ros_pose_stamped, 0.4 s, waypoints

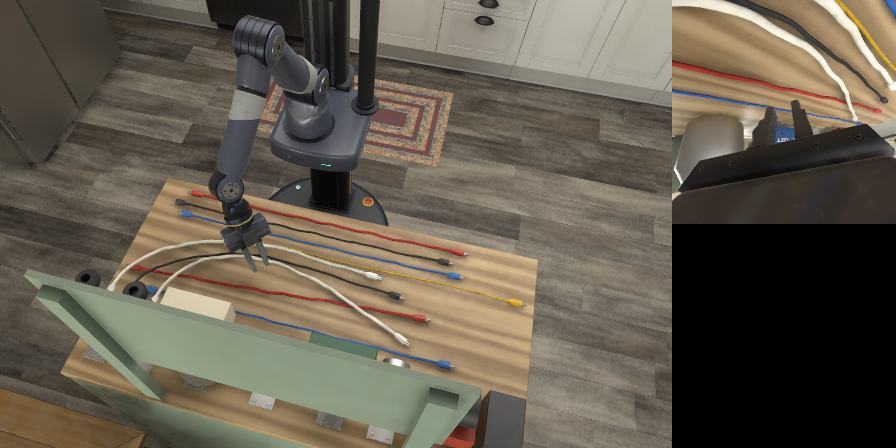R 596 30 85, 38 39 -84, -72 70 0, 24. Base. Camera 1176 400 1288, -52 -15 -84, -26 97 -1
pose: {position: {x: 0.5956, y: 0.0298, z: 0.0850}, orientation: {x: -0.374, y: 0.883, z: 0.110, w: 0.262}}
gripper: {position: 0.0236}
base: {forward: 0.0000, left: 0.0000, turn_left: 0.000}

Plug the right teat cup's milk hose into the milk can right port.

pose: {position: {x: 0.5579, y: 0.1643, z: 0.0780}, orientation: {x: -0.521, y: 0.804, z: 0.158, w: 0.238}}
